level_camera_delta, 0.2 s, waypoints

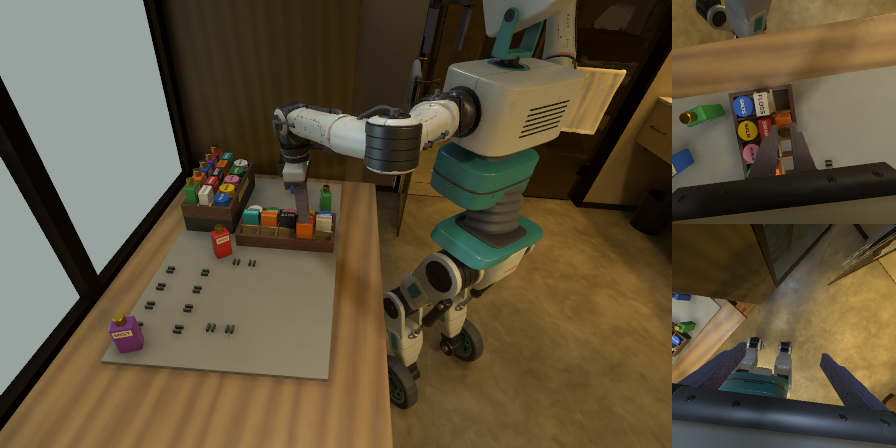R 351 222 1226, 0 100 0, 84 0 55, 128. L -48 551 747, 12 99 0, -5 0 -100, 19. Base. Camera 664, 4 61 79, 100 -6 0

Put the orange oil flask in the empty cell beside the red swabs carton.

L500500500500500500509 B500500500
